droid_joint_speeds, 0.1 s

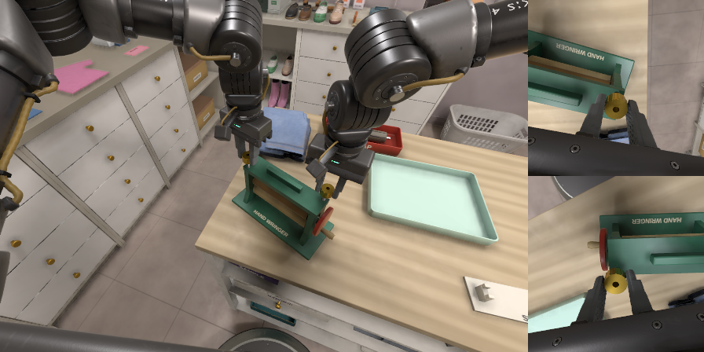R joints 119 14 -111 117 -65 19 -145, 445 -100 187, 0 0 -100, 40 92 0, 28. L joints 115 10 -112 95 -70 23 142, 528 89 187, 0 0 -100, 54 84 0, 29. Torso joints 736. Base. Camera 127 8 588, 65 7 -76, 10 -99 0

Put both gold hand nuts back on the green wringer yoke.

[-0.10, -0.01, -0.05, -0.01, 0.02, -0.11, -0.01, 0.83, -0.07, 0.00, -0.01, -0.03, 0.01, -0.05, 0.06, 0.83, 0.000, 0.000, 0.000, 0.00]
